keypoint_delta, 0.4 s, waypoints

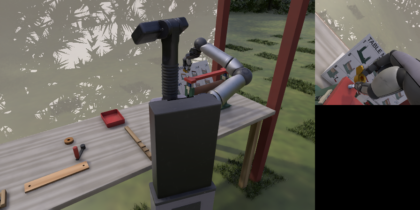R 169 449 1288, 0 100 0, -49 0 87, 5, tips 13 27 104, 13 52 105, 6 37 53, -8 36 46. Base. Camera 771, -1 47 88, 100 3 0

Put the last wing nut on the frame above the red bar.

R508512500499500505503500495t502510496i501489497m500500500r500500500 B500500500
